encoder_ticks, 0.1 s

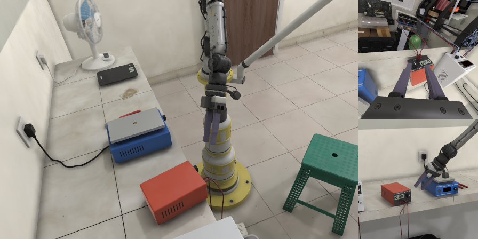R joints -24 -1 49 85 -49 15 111, 499 169 121, 62 6 -78, 51 73 46, 36. Camera 1047 414 701, -66 -41 -63, -44 89 -12
1776,2037,2608,3015,1486,2219,3308,36

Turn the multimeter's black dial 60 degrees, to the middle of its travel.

done
